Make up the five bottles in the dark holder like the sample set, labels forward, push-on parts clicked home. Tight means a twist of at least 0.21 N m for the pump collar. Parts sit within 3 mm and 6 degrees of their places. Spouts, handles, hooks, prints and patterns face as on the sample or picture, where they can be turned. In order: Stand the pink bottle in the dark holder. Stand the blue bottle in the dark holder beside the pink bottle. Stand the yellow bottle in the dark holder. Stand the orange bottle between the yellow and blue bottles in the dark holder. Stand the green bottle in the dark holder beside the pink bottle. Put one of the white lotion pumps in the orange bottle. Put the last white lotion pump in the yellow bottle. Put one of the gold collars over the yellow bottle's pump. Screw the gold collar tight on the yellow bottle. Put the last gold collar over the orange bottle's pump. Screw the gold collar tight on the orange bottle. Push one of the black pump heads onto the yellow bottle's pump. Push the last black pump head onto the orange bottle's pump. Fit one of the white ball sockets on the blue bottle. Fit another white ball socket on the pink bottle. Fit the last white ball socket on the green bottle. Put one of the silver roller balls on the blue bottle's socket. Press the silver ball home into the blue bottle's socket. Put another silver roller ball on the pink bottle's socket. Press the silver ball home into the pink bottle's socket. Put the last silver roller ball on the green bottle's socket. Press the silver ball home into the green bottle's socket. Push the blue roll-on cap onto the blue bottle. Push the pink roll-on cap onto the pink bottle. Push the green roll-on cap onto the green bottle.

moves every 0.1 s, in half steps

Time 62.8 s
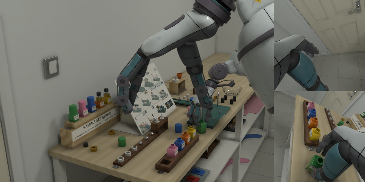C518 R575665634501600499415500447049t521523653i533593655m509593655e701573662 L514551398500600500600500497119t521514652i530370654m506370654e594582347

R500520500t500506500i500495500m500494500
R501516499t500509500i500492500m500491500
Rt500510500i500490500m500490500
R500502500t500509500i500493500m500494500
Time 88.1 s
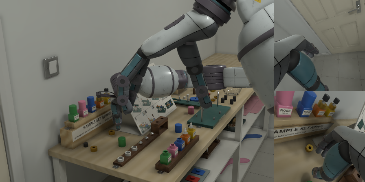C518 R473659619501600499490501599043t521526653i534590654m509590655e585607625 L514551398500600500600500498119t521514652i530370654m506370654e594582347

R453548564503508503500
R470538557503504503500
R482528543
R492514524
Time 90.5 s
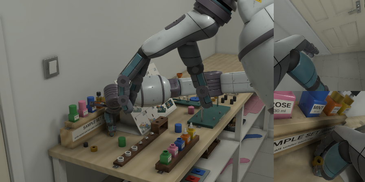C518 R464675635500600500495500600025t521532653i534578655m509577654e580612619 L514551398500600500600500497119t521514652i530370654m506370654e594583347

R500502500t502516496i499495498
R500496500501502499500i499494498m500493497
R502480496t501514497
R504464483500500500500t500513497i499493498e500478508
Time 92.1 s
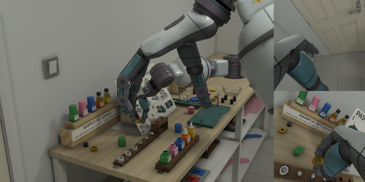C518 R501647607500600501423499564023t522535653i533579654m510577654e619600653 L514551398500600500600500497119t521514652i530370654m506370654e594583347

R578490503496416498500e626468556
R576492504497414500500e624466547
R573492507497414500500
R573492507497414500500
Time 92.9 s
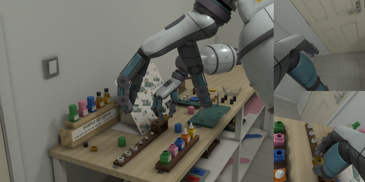C518 R531644608500600501411500455023t522535653i533579654m510577654e658589665 L514551398500600500600500497119t521514652i530370654m506370654e594583347

R568494506497420497500
R569494505499418499500
R570492506499416499500
R572492505499414499500
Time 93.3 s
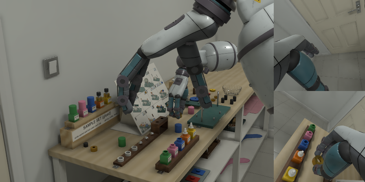C518 R545643609499600501449500414023t522535653i533579654m510577654e663587666 L514551398500600500600500497119t521514652i530370654m506370654e594583347

R568498504499420496500
R558508504499430496500
R541520504500450497500
R521534503500472497500
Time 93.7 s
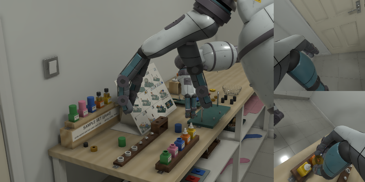C518 R557644610499600500494500400023t522535653i533579654m510577654e661588666 L514551398500600500600500497119t521514652i530370654m506370654e594583347

R508538500
R501534501t499513497m499493497
R500530503
R500528500
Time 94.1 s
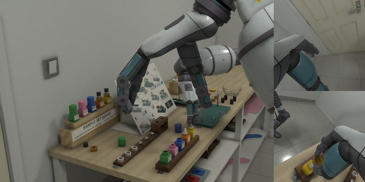C518 R558651610501600500499500400023t521535653i533578654m509577654e660589666 L514551398500600500600500497119t521514652i530370654m506370654e594583347

R500522500
hold
R500502500500498500500
hold
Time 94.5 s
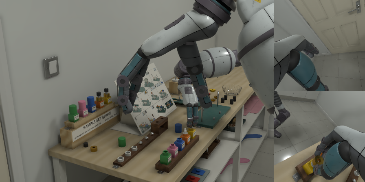C518 R558654610501600500499500400023t521535653i533578654m509577654e660590666 L514551398500600500600500497119t521514652i530370654m506370654e594583347

hold
R500502503496500501500
R501504507491500502500
R502510509491502502500
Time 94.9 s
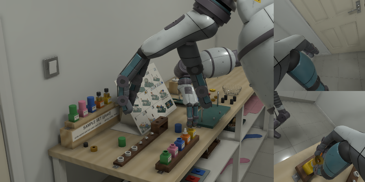C518 R558654610500600497500497400023t521535653i533578654m509577654e661589666 L514551398500600500600500497119t521514652i530370654m506370654e594583347

R503518503
R500520500
R499518499
R500512500
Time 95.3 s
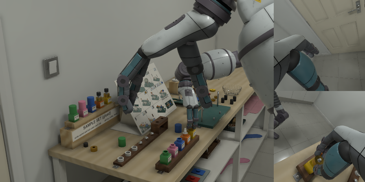C518 R558658610499600495499495400023t521535653i533578654m509577654e661590666 L514551398500600500600500497119t521514652i530370654m506370654e594583347

hold
R501502501
hold
hold
R500502500500514500500t502520495i499491498m499490496
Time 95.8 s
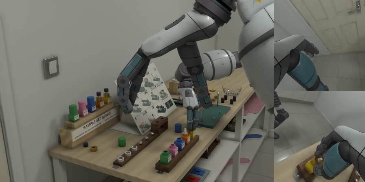C518 R559659610499600495499495400023t520534653i533578654m509577654e661590666 L514551398500600500600500497119t521514652i530370654m506370654e594583347

R501500501500536500500t502522494i499490497m499489496
R503500503500562500500t502523494i499490497m500488496
R503500503500582500500i498489497e582458504
R504500502501590501500m500488495
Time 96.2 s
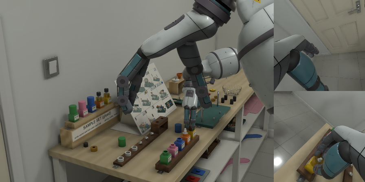C518 R559659611499600496461496408022t520535653i534578654m509577654e672584666 L514551398500600500600500497119t521514652i530370654m506370654e594583347

R503500500500582503500
R503502500500568503500e553472496
R503502500499560501500
R503500500500560500500
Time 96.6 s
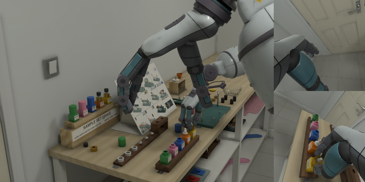C518 R559659611497600498421496438022t520535653i534578654m509577654e683578665 L514551398500600500600500497119t521514652i530370654m506370654e594582347

R503500500501558501500
R501500499501556501500
R503500497501556501500e513502499
R503500497501556501500
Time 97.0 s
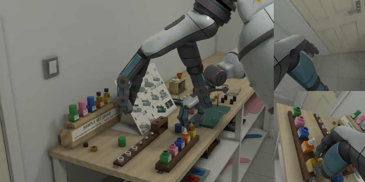C518 R559659611496600499404496474022t520535653i534578654m509577654e687575665 L514551398500600500600500497119t521514652i530370654m506370654e594582347

R501500499501560501500
R500502497500566500500
R500500497500572500500
R500500497501578501500
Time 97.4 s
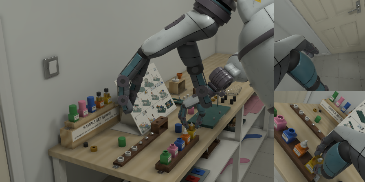C518 R559659611496600501402496519022t520535653i534578654m509577654e683578666 L514551398500600500600500497119t521514652i530370654m506370654e594583347

R500500497503590500500
R499500496501600499500
R496500496501608499500
R497500497501608499500t503522494e351564481
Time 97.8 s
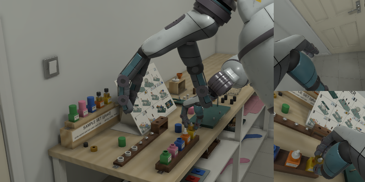C518 R559659611497600503435496576022t520535653i534578654m509577654e664589666 L514551398500600500600500497119t521514652i530370654m506370654e594582347

R499500496503592497500
R499498496504568496500t503518495i499491497m499490496
R500500497503538497500t501507499i499497499m500496499
Rt499500500i500501500m500501500
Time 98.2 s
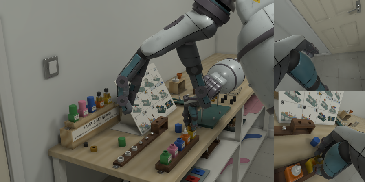C518 R559659610499600504479495598023t521534653i534578654m509577654e645596663 L514551398500600500600500497119t521514652i530370654m506370654e594582347

Rt499500500
Rt500500499i500501500m500501500
R499500499t500499500
Rt500498500i500502500m500502500
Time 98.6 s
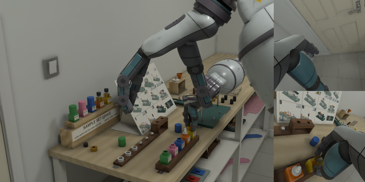C518 R559659610500600505480495598026t520533653i534580655m509579654e644597662 L514551398500600500600500497119t521514652i530370654m506370654e594582347

Rt500494500i500507500m500508500
Rt501495500i500508500m500510500
Rt501498500i500504500m500506500
Rm500501500
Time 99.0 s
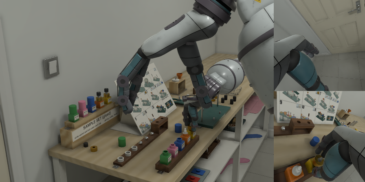C518 R559659610500600505480495598039t521528653i534587655m509588654e644597662 L514551398500600500600500497119t521514652i530370654m506370654e594582347

hold
Rt500501500
R500500500499484499500
R501498501496462498500
R503498503493432498500
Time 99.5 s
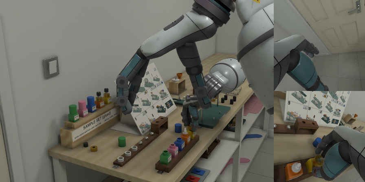C518 R559659610500600503464497593037t521529653i534587655m509587654e648595663 L514551398500600500600500497119t521514652i530370654m506370654e594583347

R503496503492408500500
R503496503494394500500
R503496503496392501500
R501500501497400500500e610454503
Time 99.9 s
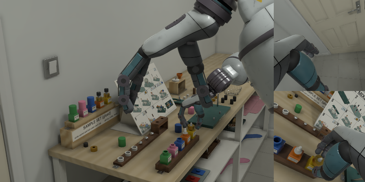C518 R559658611502600501411501546037t521529653i534587655m509587654e672584666 L514551398500600500600500497119t521514652i530370654m506370654e594583347

R500500503497410503500
R499500501497416503500
R501500501496426501500
R501498501496432501500
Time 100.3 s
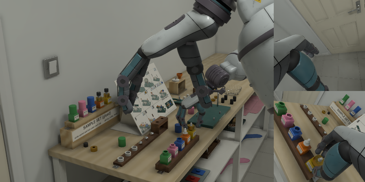C518 R559658610501600500400501492037t521529653i534587655m509587654e684579665 L514551398500600500600500497119t521514652i530370654m506370654e594583347

R499498501499436501500
R499500501499438501500
R499500501497438500500
R499502501497438500500
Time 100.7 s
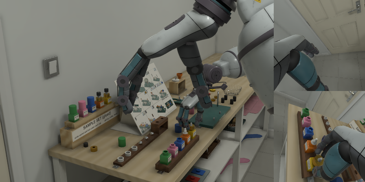C518 R559658611501600500414501450037t521529653i534587655m509587654e684578665 L514551398500600500600500497119t521514652i530370654m506370654e594583347

R499502501499436499500
R497500500499430499500
R497500500499422499500
R497500497499414499500
